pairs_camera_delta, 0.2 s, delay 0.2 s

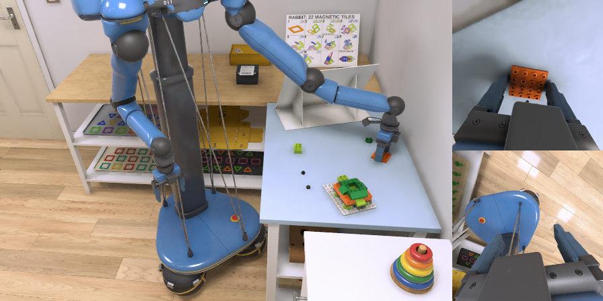R -219 166 1493, 5 80 60, -83 37 -42, 94. L 638 12 1553, 5 80 60, -61 50 -61, 74. Base. Camera 1756, -5 -80 -60

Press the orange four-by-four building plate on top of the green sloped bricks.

R: position x=+0 y=+0 z=+0 | L: position x=+0 y=+0 z=-1 grip=-45 | base forward=+0 left=+0 turn_left=+0.0
